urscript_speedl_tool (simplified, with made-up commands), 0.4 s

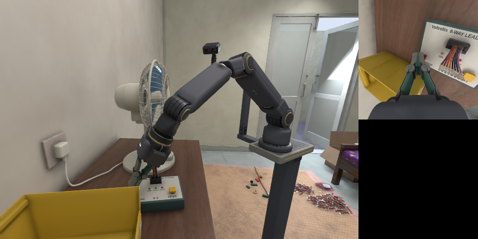R -116 276 382, -49 87 -2, 82 47 33, 0. Camera 349, 0 26 97, 100 -1 0

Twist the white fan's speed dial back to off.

speedl(in_tool([-0.014, 0.045, -0.055, -0.04, 0.18, -0.19]), a=5)
rq_move(149)
